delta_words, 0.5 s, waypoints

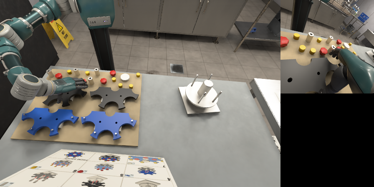R -321 566 410, -2 99 13, 65 -9 76, 96, tips 15 -24 117, 21 117 117, 4 118 119, -13 118 115, -28 112 97. Base. Camera 611, 3 81 59, 100 -4 0

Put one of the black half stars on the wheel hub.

R down 14t500512504i500493503m500496501r500497502l500501499
